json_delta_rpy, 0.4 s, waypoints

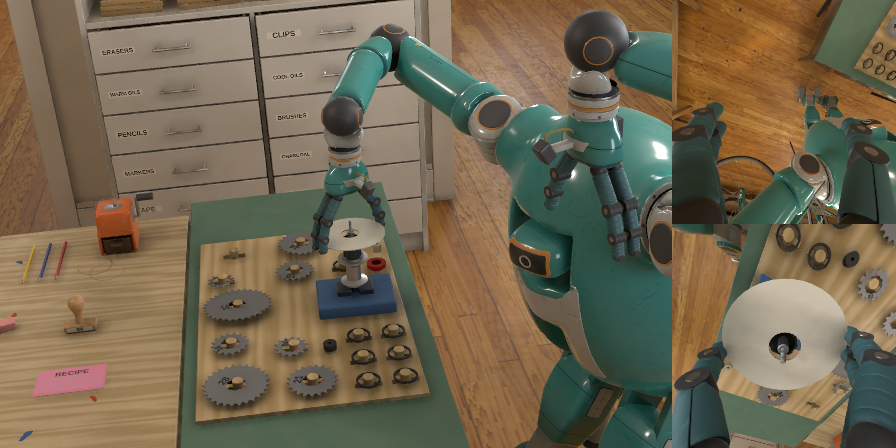R 340 -329 167, 1 1 -100, 98 19 1, 125, tips 0 -71 146, 12 70 147, -12 70 147. L 302 320 470, 0 0 -100, 0 -100 0, 126, tips 0 75 145, 12 -74 147, -12 -74 147. Base. Camera 1024 1226 1092, -34 -81 -47, -90 42 -7

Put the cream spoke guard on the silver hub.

{"right": {"position": {"x": -1.6, "y": 0.0, "z": -5.4}, "rotation": {"roll": 0.0, "pitch": -0.1, "yaw": 0.0}, "grip": 0.87, "thumb": {"thumb_x": 0.0, "thumb_y": 11.1, "thumb_z": 3.0}, "index": {"index_x": 0.0, "index_y": -9.8, "index_z": 2.9}, "middle": {"middle_x": 0.0, "middle_y": -7.8, "middle_z": 2.8}}, "left": {"position": {"x": 0.2, "y": 0.2, "z": -0.2}}, "base": {"forward": 0.0, "left": -0.2, "turn_left": 0.0}}
